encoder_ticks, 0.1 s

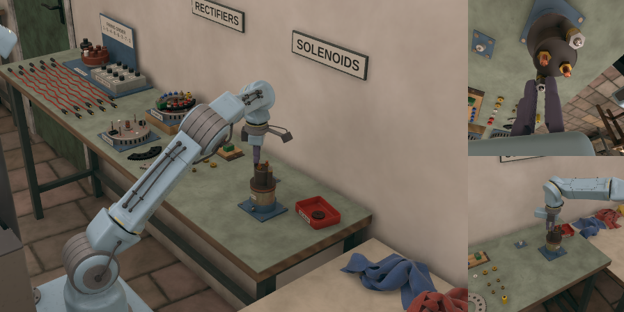R joints 12 46 45 70 -58 91 -129, 653 115 164, -1 -1 -100, -73 -68 1, 11. Torso joints 488. Camera -399 -1164 1080, 53 70 -48, 79 -61 -1
2180,2569,2558,2847,1383,3084,586,11,488

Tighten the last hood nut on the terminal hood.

2160,2556,2515,2850,1422,3069,827,0,488
